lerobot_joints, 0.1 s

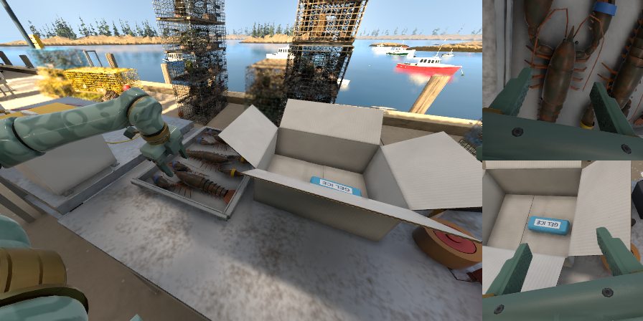R joints 144 61 -97 120 -113 73 19, 572 -199 1081, 69 33 -65, 44 -90 1, 78. L joints 133 89 -109 120 -127 101 96, 473 438 871, 24 3 -97, 96 11 25, 70. Torso joints 163. Base. Head 31 38. Camera 224 44 1206, 68 40 -61, 51 -86 0
{"right_j1.pos": 143.9, "right_j2.pos": 60.7, "right_j3.pos": -96.9, "right_j4.pos": 120.1, "right_j5.pos": -112.6, "right_j6.pos": 73.4, "right_j7.pos": 19.1, "right_grip.pos": 71, "left_j1.pos": 133.1, "left_j2.pos": 89.0, "left_j3.pos": -109.1, "left_j4.pos": 119.9, "left_j5.pos": -126.9, "left_j6.pos": 101.4, "left_j7.pos": 96.0, "left_grip.pos": 64, "t1.pos": 162.6, "forward.pos": 0.0, "left.pos": 0.0, "turn_left.pos": 0.0, "pan.pos": 30.5, "tilt.pos": 37.7}

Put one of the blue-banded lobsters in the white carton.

{"right_j1.pos": 144.0, "right_j2.pos": 60.7, "right_j3.pos": -96.9, "right_j4.pos": 120.1, "right_j5.pos": -112.6, "right_j6.pos": 73.5, "right_j7.pos": 19.1, "right_grip.pos": 71, "left_j1.pos": 128.5, "left_j2.pos": 81.8, "left_j3.pos": -111.4, "left_j4.pos": 110.8, "left_j5.pos": -122.2, "left_j6.pos": 101.0, "left_j7.pos": 93.7, "left_grip.pos": 64, "t1.pos": 162.4, "forward.pos": 0.0, "left.pos": 0.0, "turn_left.pos": 0.0, "pan.pos": 30.5, "tilt.pos": 37.7}
